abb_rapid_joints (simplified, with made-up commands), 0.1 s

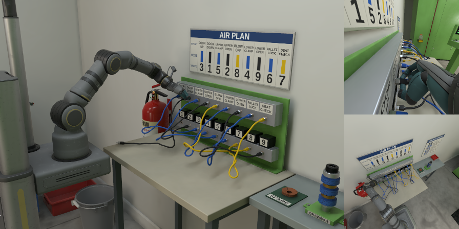R joints -6 39 15 72 -67 75 161, 634 -14 1053, 65 -20 -73, -28 -96 0, 0, tips 7 32 89, 15 49 92, 5 39 53. Torso joints 554. Base. Camera -356 -1190 1426, 58 77 -28, 80 -60 0
MoveAbsJ [-5.6,39.3,14.5,72.0,-66.8,74.5,160.5], v10, fine, tool0;
g_MoveTo 0.0;
Set_thumb [6.6,31.8,89.0];
Set_index [15.1,49.0,92.5];
Set_middle [5.3,38.5,52.6];
Set_torso [553.8];
Set_base [0.0,0.0,0.0];

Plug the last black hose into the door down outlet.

MoveAbsJ [-6.0,40.4,14.6,69.7,-67.0,74.6,160.2], v100, fine, tool0;
Set_thumb [18.0,53.6,72.8];
Set_index [21.3,24.7,72.4];
Set_middle [5.4,37.7,52.9];
Set_base [0.1,0.1,0.0];
